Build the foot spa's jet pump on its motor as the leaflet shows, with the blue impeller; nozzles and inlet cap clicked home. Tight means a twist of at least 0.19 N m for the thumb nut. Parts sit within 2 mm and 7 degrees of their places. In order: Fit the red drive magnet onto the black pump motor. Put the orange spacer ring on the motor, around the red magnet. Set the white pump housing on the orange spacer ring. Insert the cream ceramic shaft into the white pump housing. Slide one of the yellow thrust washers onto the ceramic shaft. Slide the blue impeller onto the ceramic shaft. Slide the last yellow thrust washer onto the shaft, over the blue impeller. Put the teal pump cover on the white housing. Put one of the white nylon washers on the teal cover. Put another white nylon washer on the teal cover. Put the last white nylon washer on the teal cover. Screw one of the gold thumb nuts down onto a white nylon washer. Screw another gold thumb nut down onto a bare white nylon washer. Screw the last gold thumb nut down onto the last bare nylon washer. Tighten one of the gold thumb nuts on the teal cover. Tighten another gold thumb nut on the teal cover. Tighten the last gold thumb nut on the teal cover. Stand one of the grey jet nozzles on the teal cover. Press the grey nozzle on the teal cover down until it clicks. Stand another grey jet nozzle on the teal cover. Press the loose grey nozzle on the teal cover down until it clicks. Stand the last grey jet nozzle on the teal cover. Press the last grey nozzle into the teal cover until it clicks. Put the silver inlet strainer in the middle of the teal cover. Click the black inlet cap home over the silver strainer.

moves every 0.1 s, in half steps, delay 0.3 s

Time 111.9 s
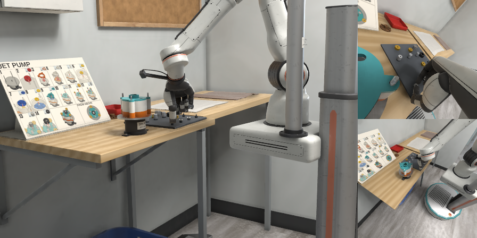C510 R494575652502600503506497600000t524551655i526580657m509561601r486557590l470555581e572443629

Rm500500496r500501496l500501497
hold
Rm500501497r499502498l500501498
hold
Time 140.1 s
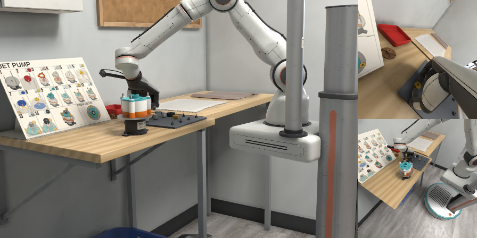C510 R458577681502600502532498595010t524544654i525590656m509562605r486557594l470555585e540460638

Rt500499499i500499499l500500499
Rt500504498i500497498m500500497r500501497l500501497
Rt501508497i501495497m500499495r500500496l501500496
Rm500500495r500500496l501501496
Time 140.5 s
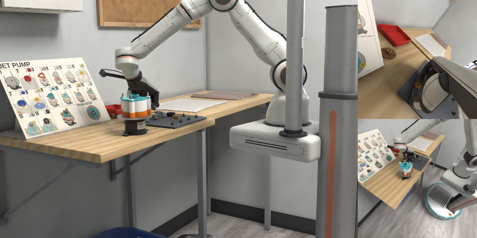C510 R458577681502600502532498595010t524543655i526586657m509562605r486557594l470555585e540460638

Rt501507498i501493497m500500495r500500496l501501496
Rm500500496r500500496l501501496
Rm500500496r500501496l500501497
Rm500500496r500501496l500501497
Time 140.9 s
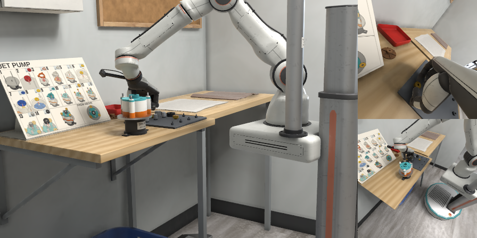C510 R458577681502600502532498595007t525546653i526586656m509562599r486557588l470557579e540460638

Rm500500496r499501496l500501497
Rm500500496r499501496l500501497
hold
Rm500501497r500502498l500501498
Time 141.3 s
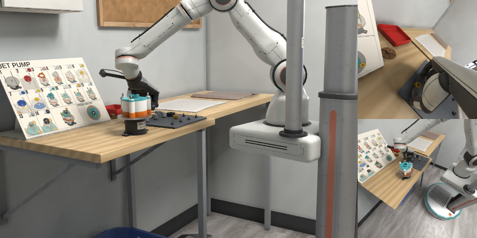C510 R458577681502600502532498595007t525546654i525586656m509562594r486558583l470558575e540460638

R503494499
R502480496502502501500m500502498r500502499
R496464489
R483448466500504500500
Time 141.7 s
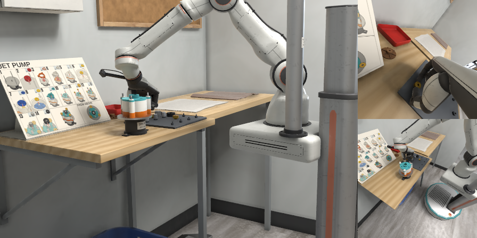C510 R458577681502600502532498595007t525546654i525586656m509563590r486560580l469559572e540460638

R471438440498508499500
R467434425500508500500
R467432420500508500500
R475432417498508499500
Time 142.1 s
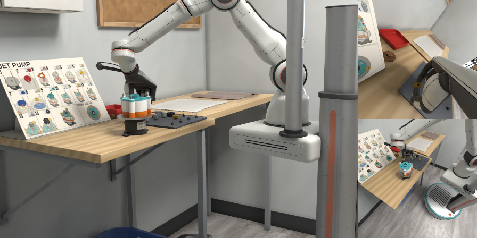C510 R454566674501600502535497594008t525546654i525586656m509564589r486561580l469559572e541460635

R483432415498510499500
R493432415498510499500
R503436413498508499500
R508440413497508501500
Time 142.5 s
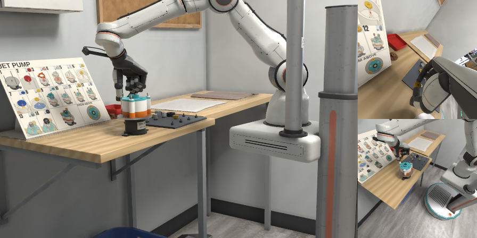C510 R448551656502600503541497591008t525546654i525586656m509564589r486561580l469559572e538462629

R510450418498508499500
R508484444498506499500
R507522477
R504524495
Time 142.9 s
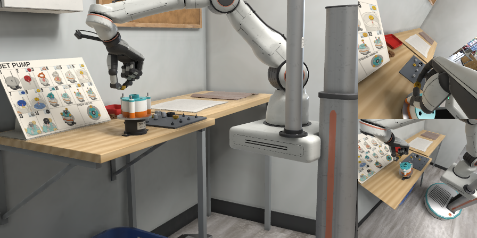C510 R449538637501600502547497588008t525546654i525586656m509564589r486561580l469559572e538463622

R503508499
hold
hold
R504502502499500497500
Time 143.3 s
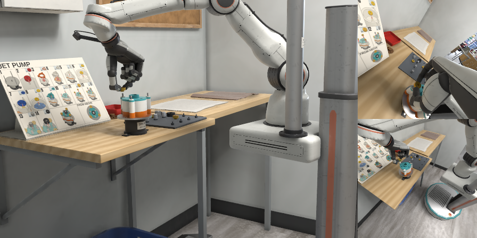C510 R449542634502600502548498588008t525546654i525586656m509564589r486561580l469559572e537464621

R504506500498500495500
R502508501
R502508501
R504510500
R503510499
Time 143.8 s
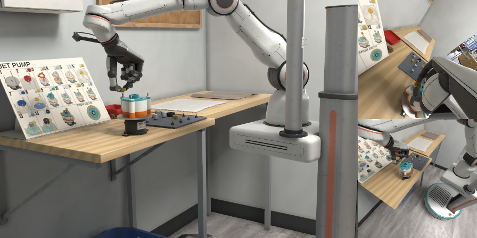C510 R449543634504600501548497588008t525546654i525586656m509564589r486561580l469559572e536465621

R502506501
hold
hold
R497500501501500503500t500505499i501495498
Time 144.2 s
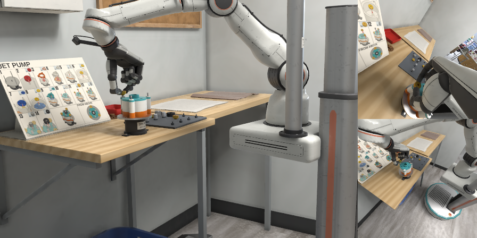C510 R449545634504600501548497588008t525546654i525586656m509564589r486561580l469559572e536465621

R491500500503500504500t500502500i500498500
R484500497t500499500i500501500
R482500492t501498500
R501500489t500496500i500500499
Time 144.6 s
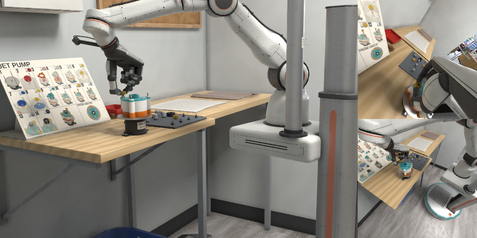C510 R448545634503600502548497588008t524546654i525587656m509564589r486561580l469559572e535466621

R519498489t500498500
R526498483
R526498481499500502500i501496498
R528498502
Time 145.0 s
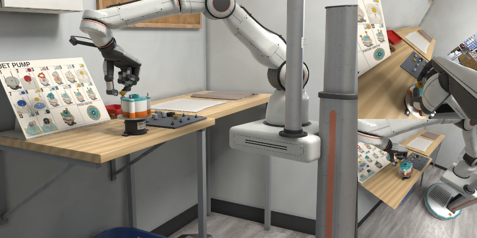C510 R448546633503600502548497588013t525543654i525592657m509564589r486561580l469559572e535466620

R523496526i501494498
R505496527i500499499m500499503r500499502l500499502
R485498517i499502500m500499507r500498506
R477500516i499503501m500499507r500498506l500499502
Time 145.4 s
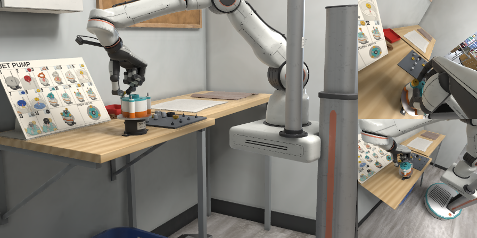C510 R453546633502600502548498588011t525543654i525588655m509564589r486561580l469559572e540462621

R476500518m500499504r500499503l501499502
R479498497t503504499r500500501l501500502
R483498474t503505499l501500502
R500498471t501502500m500500502r500500502l500500502
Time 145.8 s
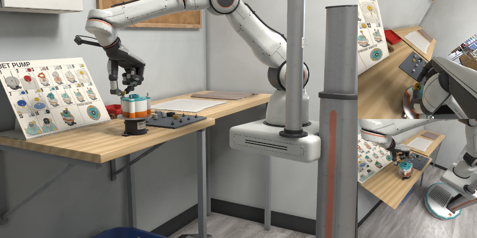C510 R448546636502600502548497588015t523540655i525590656m509562596r486558586l469558575e536465622

R518500484t499500500m500500505r500500503l500499502
R529498485l500499502
R528498482r500499502l500500502
R525498503t500499500i501496499l501500502
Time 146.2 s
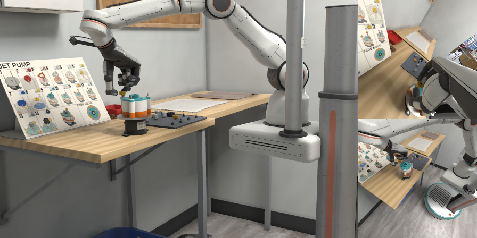C510 R447546633502600502548497588012t525544654i524592657m509562599r486558588l469557578e535466620

R522498528
R506498529t500499501m500500501r500500501l501499502
R486498516i500501500m500500502r500500502
R477500516t501502500l500499502
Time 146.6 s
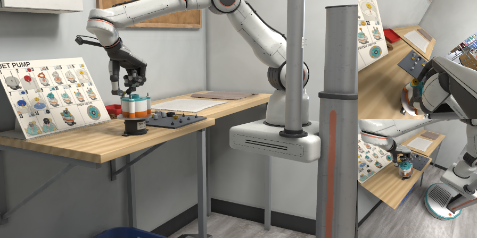C510 R453546634502600502548498588011t525543654i525590656m509562601r486557590l470557580e540462621

R478500518t502503499
R479498497t502504499
R483498474t502505499
R500500471m500500501
